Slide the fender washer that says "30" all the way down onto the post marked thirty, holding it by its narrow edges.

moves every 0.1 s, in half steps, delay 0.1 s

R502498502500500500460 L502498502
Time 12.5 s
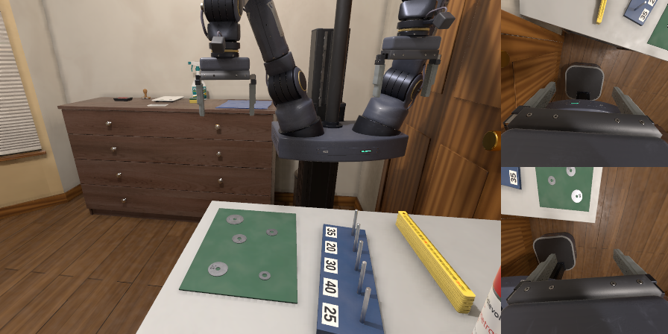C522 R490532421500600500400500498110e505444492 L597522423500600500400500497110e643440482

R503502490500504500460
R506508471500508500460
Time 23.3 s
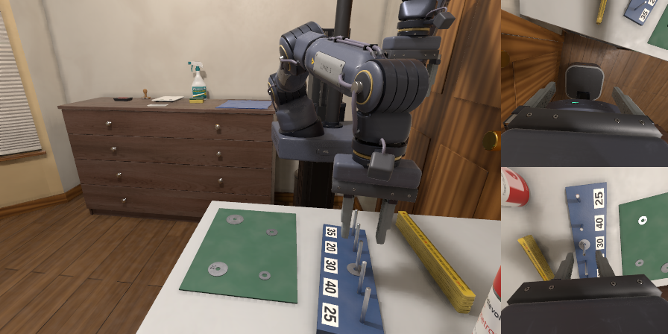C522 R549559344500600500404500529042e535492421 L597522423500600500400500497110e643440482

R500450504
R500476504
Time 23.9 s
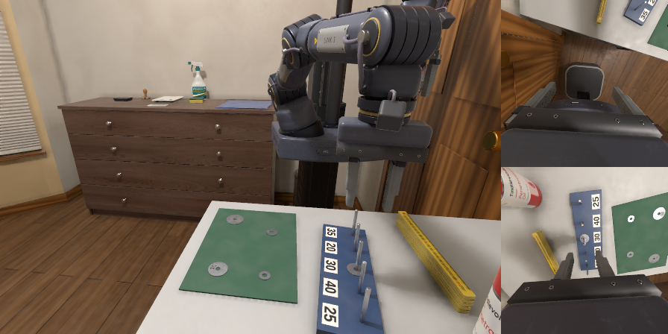C522 R549553344500600500404500529042e536491421 L597522423500600500400500497110e643440482

hold
hold
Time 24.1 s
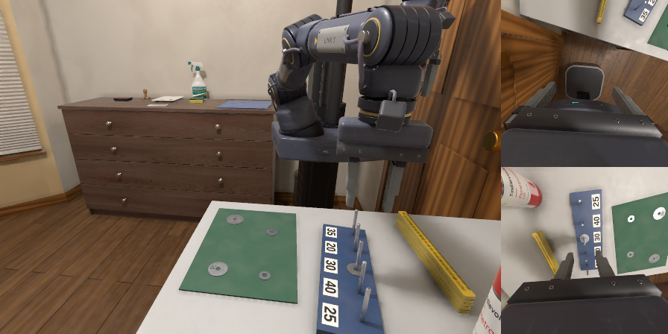C522 R549553344500600500404500529042e536491421 L597522423500600500400500497110e643440482

hold
hold
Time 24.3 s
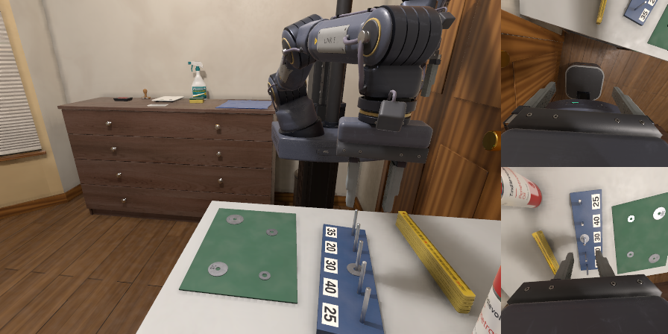C522 R549553344500600500404500529042e536491421 L597522423500600500400500497110e643440482

hold
hold
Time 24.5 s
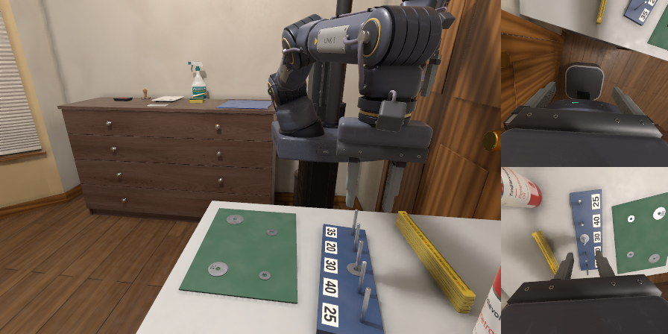C522 R549553344500600500404500529042e536491421 L597522423500600500400500497110e643440482

done
